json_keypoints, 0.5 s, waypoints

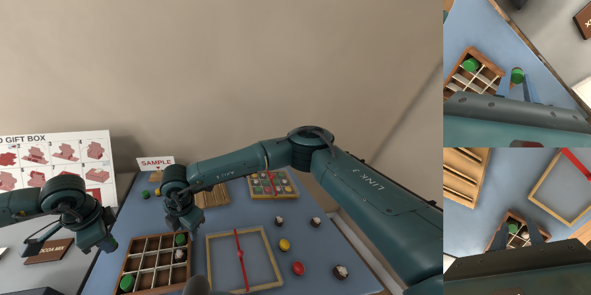R 361 57 68, 0 0 -100, -69 -72 0, 37. L 356 276 70, 0 0 -100, 85 53 0, 26. Base. Camera 117 -11 520, 83 -11 -55, -13 -99 0
{"right": {"points": [360.8, 57.6, 187.8, 380.8, 77.8, 67.8, 341.1, 36.4, 67.9]}, "left": {"points": [355.4, 275.3, 189.7, 375.1, 287.7, 69.8, 336.5, 263.4, 69.6]}, "base": [0.0, 0.0, 0.000]}

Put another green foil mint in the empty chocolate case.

{"right": {"points": [368.1, -68.3, 189.4, 390.7, -46.0, 69.4, 346.3, -91.5, 69.4]}, "left": {"points": [327.4, 163.7, 204.4, 342.9, 178.2, 84.5, 312.5, 149.7, 84.4]}, "base": [-0.2, 0.0, 0.000]}
